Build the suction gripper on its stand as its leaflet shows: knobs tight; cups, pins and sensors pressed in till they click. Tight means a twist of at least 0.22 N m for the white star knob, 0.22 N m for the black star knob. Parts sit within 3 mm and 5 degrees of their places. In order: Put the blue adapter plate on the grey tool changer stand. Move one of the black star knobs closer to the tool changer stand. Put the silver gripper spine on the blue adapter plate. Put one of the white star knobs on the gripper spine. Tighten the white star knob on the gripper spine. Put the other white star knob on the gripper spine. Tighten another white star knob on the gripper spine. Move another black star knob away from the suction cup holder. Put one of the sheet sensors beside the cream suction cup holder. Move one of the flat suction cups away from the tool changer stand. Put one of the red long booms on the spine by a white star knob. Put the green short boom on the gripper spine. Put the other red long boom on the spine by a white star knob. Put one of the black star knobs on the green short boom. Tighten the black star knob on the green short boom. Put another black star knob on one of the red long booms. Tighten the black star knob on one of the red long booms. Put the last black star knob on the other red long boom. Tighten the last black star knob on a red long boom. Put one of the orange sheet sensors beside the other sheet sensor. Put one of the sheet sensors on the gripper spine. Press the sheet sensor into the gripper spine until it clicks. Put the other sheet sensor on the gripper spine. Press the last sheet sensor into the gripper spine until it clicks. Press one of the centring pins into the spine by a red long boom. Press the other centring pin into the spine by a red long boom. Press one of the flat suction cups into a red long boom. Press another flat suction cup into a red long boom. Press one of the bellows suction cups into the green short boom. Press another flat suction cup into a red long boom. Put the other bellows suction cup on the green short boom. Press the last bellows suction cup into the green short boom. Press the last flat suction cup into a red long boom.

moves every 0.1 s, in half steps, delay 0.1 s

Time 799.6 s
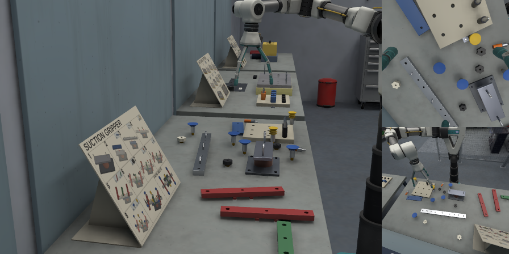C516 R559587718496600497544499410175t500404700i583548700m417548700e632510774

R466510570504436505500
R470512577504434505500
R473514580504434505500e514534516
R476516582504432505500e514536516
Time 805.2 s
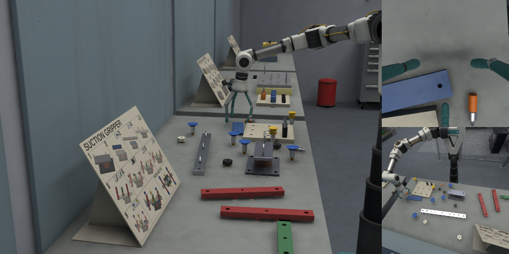C516 R555648790489599506576505565099t500444700i548528700m452528700e649548785

R455500500
R445498497m501499500
R437498495
R439498492m503497500
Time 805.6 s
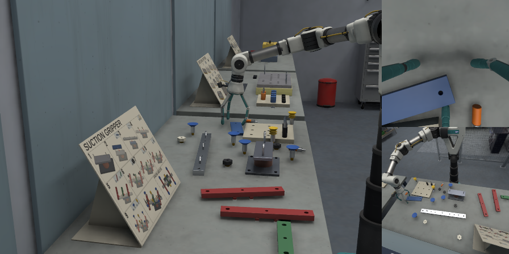C516 R549650791489599505576505565100t500444700i548528700m450530700e642550781

R438496489m504496500
R440496485m504495500
R440496481
R444496478m503496500
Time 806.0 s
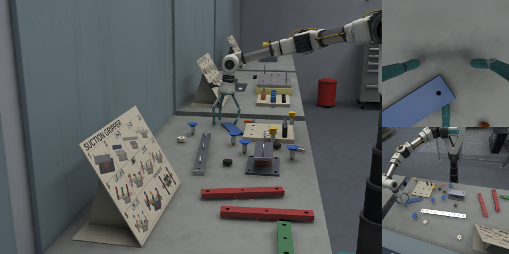C516 R538650790489599505576505565099t500444700i548528700m452529700e632552774

R451496477
R461496480m501497500
R472496484
R484496487
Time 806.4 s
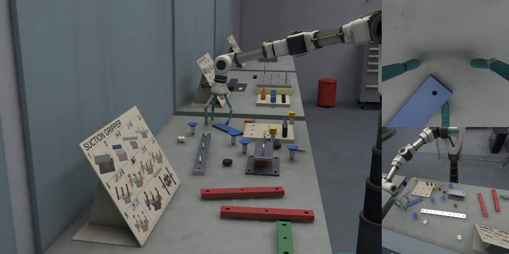C516 R529650787489599505576505565097t500444700i548528700m454527700e623553765

Rm499499500
hold
hold
hold
R505470494m499499500
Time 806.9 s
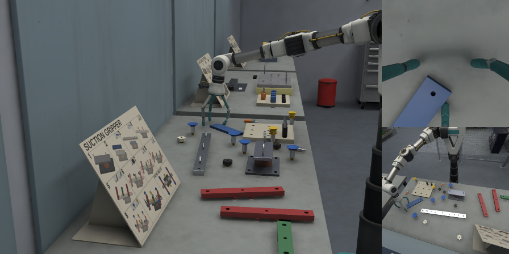C516 R527650786489599506576505565097t500444700i548528700m453527700e620553763

R511446488499502497500m498500500
R534438459496506494500
R559450429494510490500
R579470406493510487500m500501500
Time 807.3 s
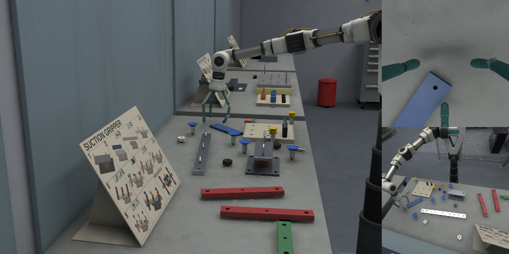C516 R528644784489599505577505564098t500444700i548528700m452526700e623550766

R581480402493512487500
R568494416493510487500
R550506438495508488500
R530510464496504491500
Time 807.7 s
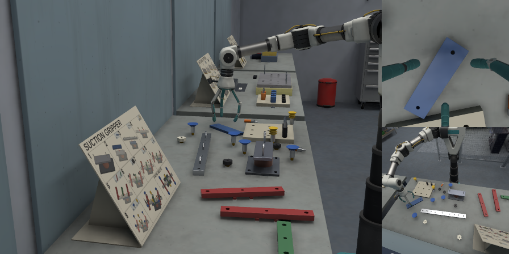C516 R541640769496600502581502559098t500444700i548528700m452527700e631547774

hold
hold
hold
hold
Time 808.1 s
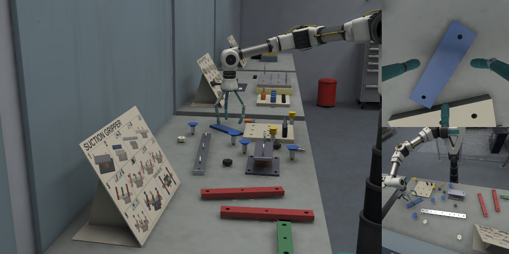C516 R544642764500600501582500557098t500444700i548528700m452527700e631547775

R501520498
R501540498
R501554498
R501550498500502500500
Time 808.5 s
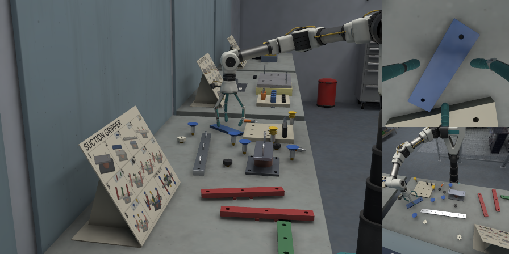C516 R544646764500600500582500557098t500444700i548528700m452527700e631549774

R502534496
R502516496
hold
hold
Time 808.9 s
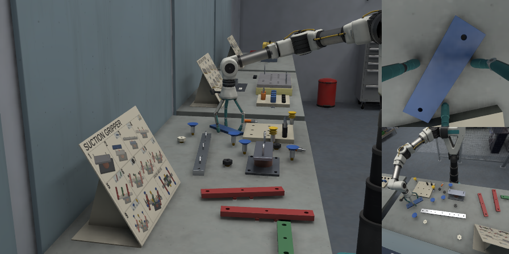C516 R544652764500600500582500557098t500444700i548528700m452527700e630552772

Rt500502500i498499500m503499500
Rt500508500i493496500m507496500
Rt500511500i490494500m511494500
Rt500512500i490494500m511494500
Rt500512500i490494500m511494500
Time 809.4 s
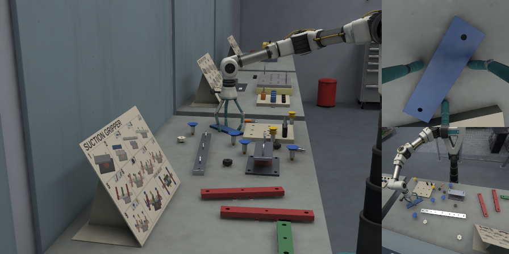C516 R544652764500600500582500557082t500453700i542524700m459523699e630552772

Rt500512500i489494500m510494500
Rt500500499i495498500m510494500
Ri502500500m510493500
Rt500511498i490493498m510492498
Rt500533493i466480490m531480490
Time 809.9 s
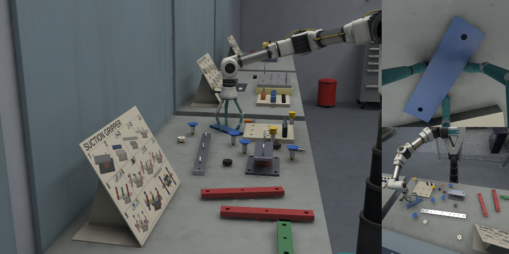C516 R544651764500600500582500557070t500456699i536521700m467521700e630552772

Rt500549485i445468476m552468475
Rt500554480i451465474m551464472
R503494499t500556479i472464482m531463480
R503476499t500553481i473469481m527468481e501488503
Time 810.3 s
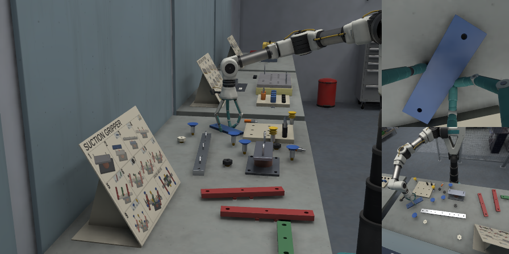C516 R544652764500600500582500557040t500459699i505518693m496518692e630552772

R501456498e499474506
R499444497i472470481e501472507
R502444496
R503460495
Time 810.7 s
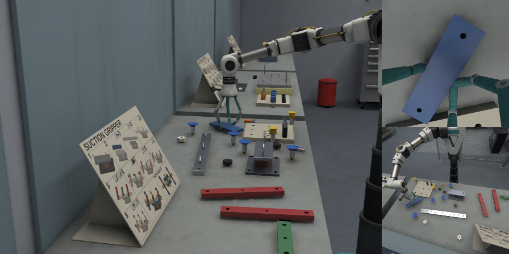C516 R544647764500600500582500557040t500458699i505518693m497518692e630549773

R502476496
hold
hold
hold
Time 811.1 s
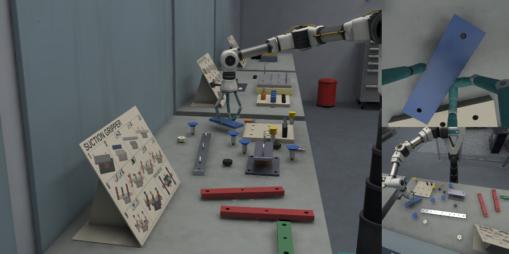C516 R544643764500600500582500557040t500458699i505518693m497518692e631547774

R502466496499504502500
R504436493499510502500
R508402479501516503500
R515388458501522503500
R523396429501526503500
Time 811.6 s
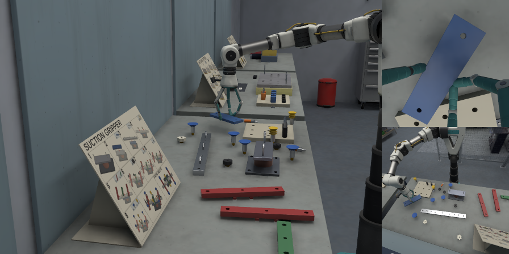C516 R544635763499600500585501553040t500458699i505518693m497518692e632544776

R532416402500528500500
R538446380500526500500
R541468371500524500500
R541482366499522502500
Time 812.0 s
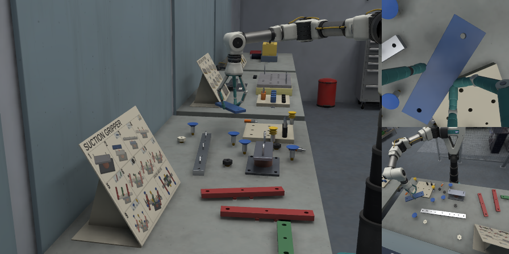C516 R549621750498600501592502539040t500458699i505518693m497518692e634538778

R542488364499522502500
R543492363499522502500e472498479
R543494363500522500500
R543492363500522500500
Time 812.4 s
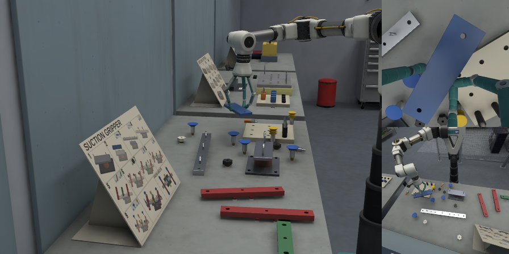C516 R555619728497600501596503527040t500458699i505518693m497518692e631538776

R543492363497522501500
R545492363497522501500i473468481m526467481
R544492365499522502500
R544492365499522502500
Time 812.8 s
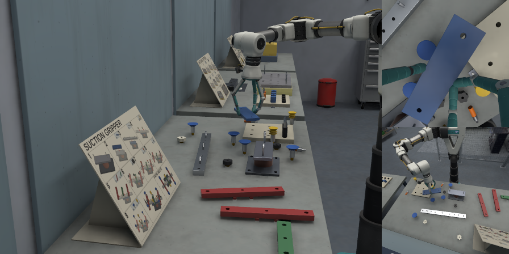C516 R562619705496600501599503515040t500458699i505518693m497518692e624538770

R543492363499522502500e444500438
R543492363499522502500
R543492363499522502500
R544492365499522502500
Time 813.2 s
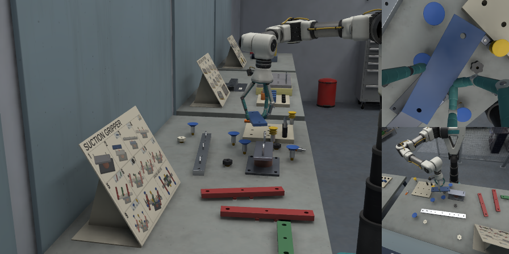C516 R569618683496600501600504502040t500458699i505518693m497518692e614538759

R543494367499522502500
R540496372499520502500
R538500380499520502500
R531508404499516502500
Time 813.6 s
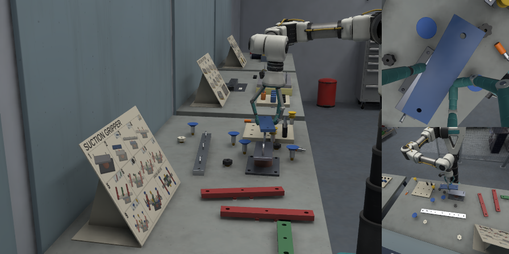C516 R576618661495600502599505489040t500458699i505518693m497518692e604540744

R525512430499514502500
R514510460
R507504481
hold
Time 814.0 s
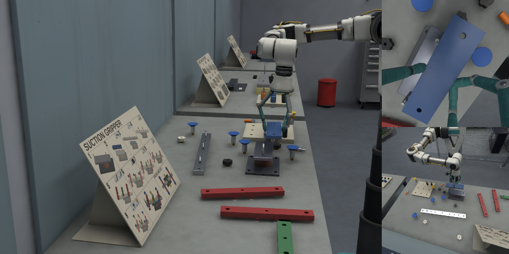C516 R580620647494600502598506481040t500458699i505518693m497518692e600542733

hold
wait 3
R503498499
hold
hold
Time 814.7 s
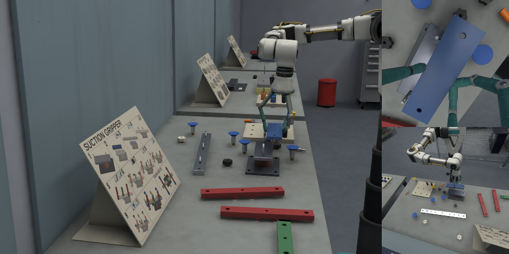C516 R580620647494600502598506480040t500458699i505518693m497518692e600542733

hold
R488498492
R474500485
R461500480502502501500m525466481
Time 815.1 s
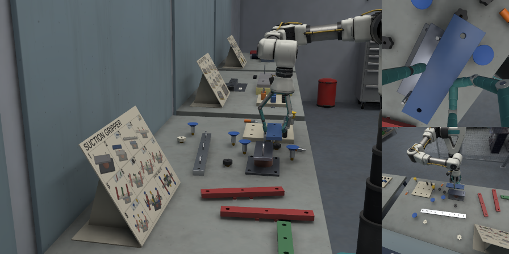C516 R579621647494600502598506480040t500458699i505518693m497518692e600542732

R457502478
R463500481
R470500485501500503500
R481502488
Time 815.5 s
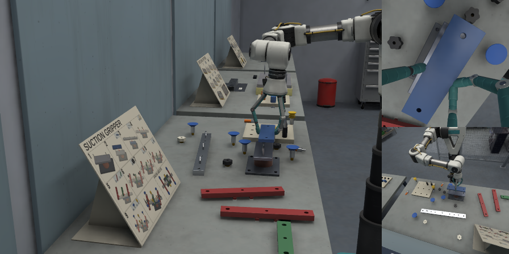C516 R572622644495600502598506480040t500458699i504518693m497518692e598543728

R492504494
R497506496
R501506498
R502508496
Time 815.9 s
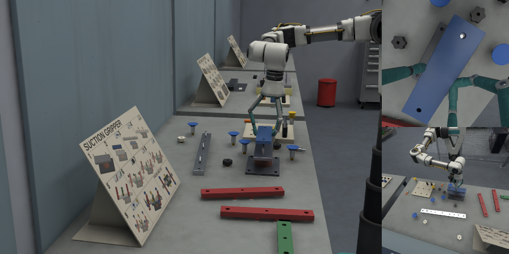C516 R570623643494600503598507480040t500458699i504518693m497518692e598543726

R504508497
R504506497
hold
hold
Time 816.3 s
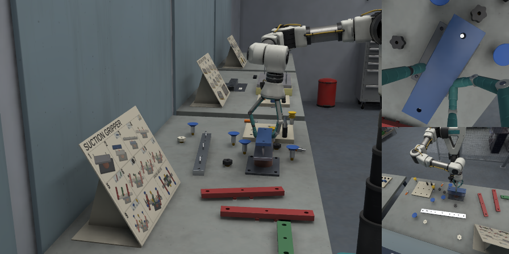C516 R570625643494600502598507480040t500458699i505518693m497518692e598544726

hold
R501512498
R501528498
R501542498i474467481
R502544496
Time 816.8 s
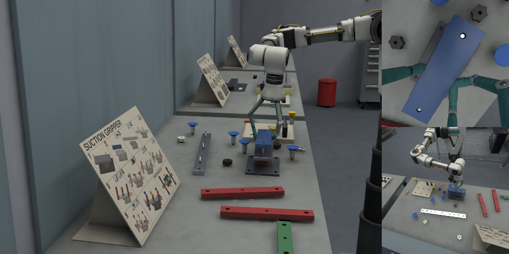C516 R570627643494600503598507480040t500458699i504518693m497518692e598545726

R504538497
R504528497
R503514499
hold
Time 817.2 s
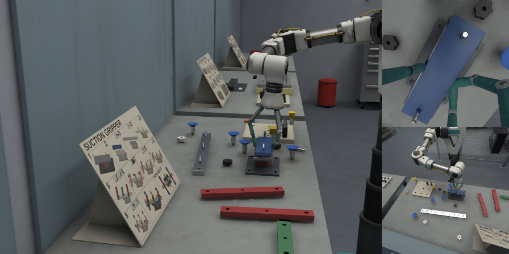C516 R570634643494600503598507480040t500458699i505518693m497518692e599549726

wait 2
Rt500542488i477480487m523478486
Rt500515498i493491497m507491497
R502494496t500499500i501500500m499500500
Rt500498500
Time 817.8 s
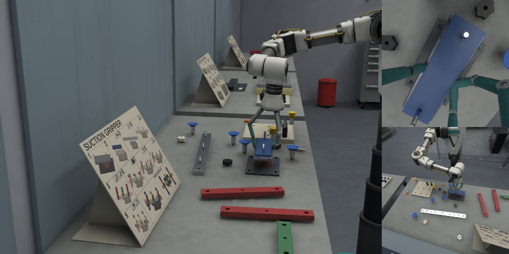C516 R570635643494600502598507480041t500458699i505519693m496519693e599549726

R502492496t500498500i501500500m499500500
Rt500498500i501500500m498500500
Rt500495500i509502501m491502501
Rt500489500i526508504m473509504
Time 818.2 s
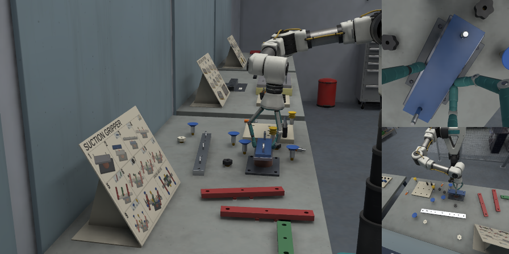C516 R570634643493600502598507480046t500454699i507520693m494520693e599549726

Rt500489500i534507505m463508505
Rt500494500i525504504m473504504
Rt500500501i512500502m488499502
Rt500503501i503499501m498498501
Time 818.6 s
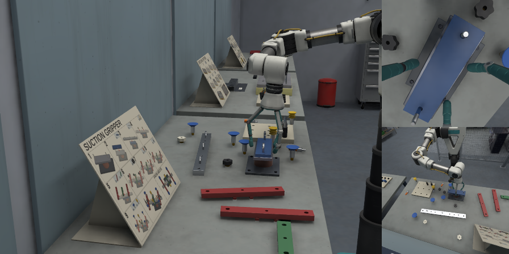C516 R570634643493600503598507480090t500443699i540526699m458527699e599549726

R503486499500498500500t500504500
R504464502501494498500t500504499i501499500
R507450526501486498500t500504500
R513454563502476496500t500503500
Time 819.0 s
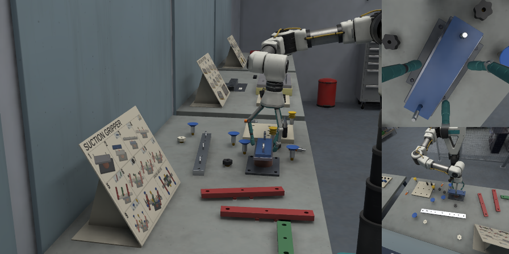C516 R570631643494600502598506482088t500448699i542525699m458525699e598548726

R520470598500466496500
R526482616500460496500
R525494623500458496500
R527506619501456494500
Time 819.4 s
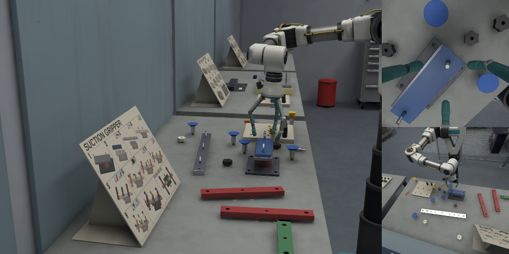C516 R573626659495600502600505501086t500450699i543525699m458525699e603544739

R525528605501454494500e556500589
R520552584501452494500e547510567
R514566556500458496500
R507564530500468496500
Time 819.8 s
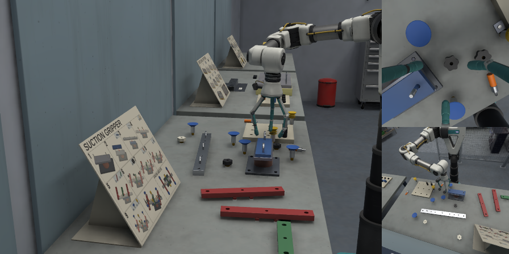C516 R577632676498600501596502527086t500450699i543525699m458525699e612544755

R504548511499480497500
R502528501
hold
hold
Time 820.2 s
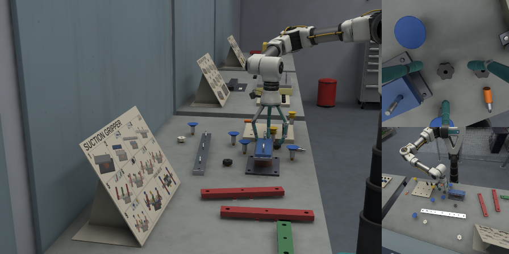C516 R577639679500600500592500538086t500450699i543525699m458525699e614547757

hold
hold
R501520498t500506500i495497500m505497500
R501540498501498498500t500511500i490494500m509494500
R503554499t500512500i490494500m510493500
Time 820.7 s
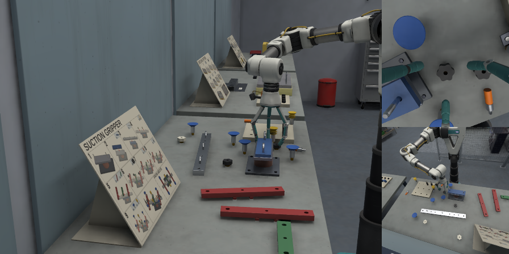C516 R577641679500600500592500538080t500454699i540523699m460524699e614548757

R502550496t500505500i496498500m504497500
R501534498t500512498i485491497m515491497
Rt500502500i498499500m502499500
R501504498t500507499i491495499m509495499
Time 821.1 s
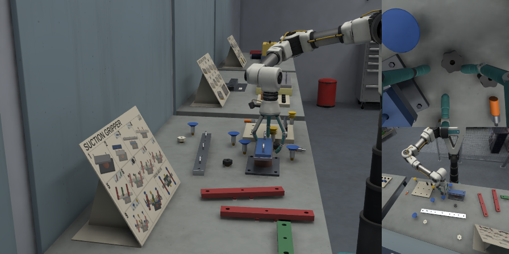C516 R577649679501600500592499539050t500467698i527516698m473515698e614553756

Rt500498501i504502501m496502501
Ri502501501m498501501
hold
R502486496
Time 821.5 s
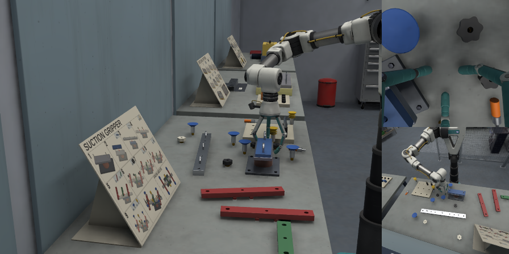C516 R577650679500600500592500539053t500467699i529516699m472516699e614553756

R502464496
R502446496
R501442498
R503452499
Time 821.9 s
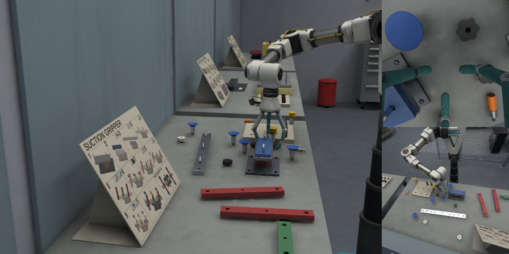C516 R577644679500600500592500539054t500467699i529517700m471516700e614551756

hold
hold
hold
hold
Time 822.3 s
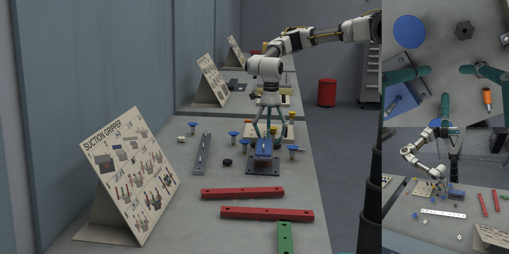C516 R578640679500600500592500539054t500467699i529517700m471516700e614548757

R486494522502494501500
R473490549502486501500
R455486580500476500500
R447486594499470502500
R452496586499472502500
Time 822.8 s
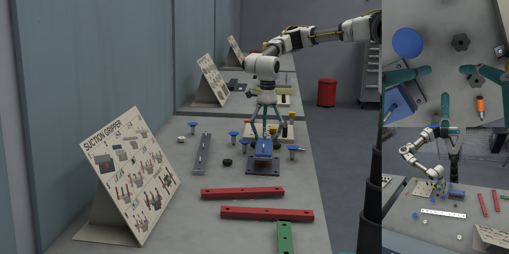C516 R574639686500600501589500545054t500467699i529517700m471517700e617547760

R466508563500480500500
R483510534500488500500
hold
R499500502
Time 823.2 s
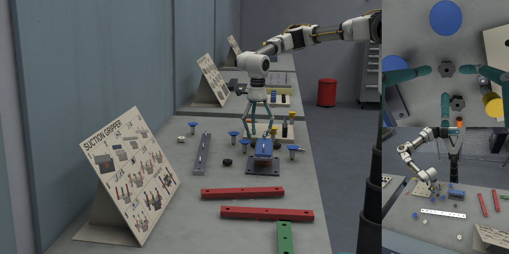C516 R567639698500600500582500557054t500467699i529517700m471517700e621546765

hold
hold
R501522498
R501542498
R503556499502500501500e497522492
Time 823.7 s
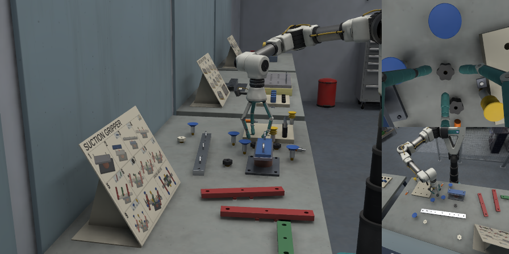C516 R567640698500600500582500557054t500467699i529517700m471517700e621546765

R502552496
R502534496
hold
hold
